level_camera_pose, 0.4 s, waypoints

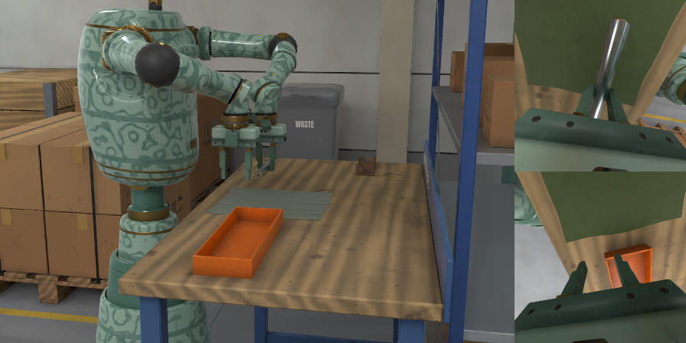R -55 384 1625, 0 100 -1, 98 0 -22, 50. L 24 414 1852, 1 100 1, -98 1 22, 24. Base. Camera 1359, 0 23 97, 100 0 0
R486596656500600499598500478050 L506603713501600501402501522024 B500500500

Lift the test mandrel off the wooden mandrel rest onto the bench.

L505603712500600500402500522000
